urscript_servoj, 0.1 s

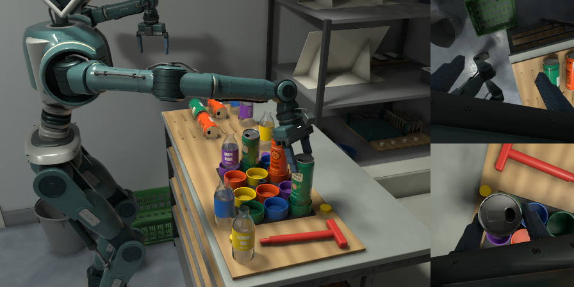R joints 96 43 -114 44 -92 69 -113, 623 -521 165, 18 -32 -93, -89 -46 -2, 56. L joints 102 86 -87 111 -84 104 -94, 359 429 259, -1 0 -100, 87 -50 0, 110. Torso joints 392. Base. Camera 130 -1436 763, 23 86 -46, 96 -27 -2
servoj([1.6812, 0.7504, -1.9884, 0.7684, -1.6136, 1.2114, -1.9729]) # right
rq_move(124) # right
servoj([1.7760, 1.5053, -1.5190, 1.9392, -1.4604, 1.8097, -1.6477]) # left
rq_move(0) # left
set_torso([0.392])
set_base([0.000, 0.000, 0.0000])

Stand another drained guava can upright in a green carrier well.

servoj([1.6758, 0.7440, -1.9876, 0.7580, -1.6131, 1.2091, -1.9760]) # right
rq_move(127) # right
servoj([1.7758, 1.5056, -1.5192, 1.9386, -1.4605, 1.8093, -1.6485]) # left
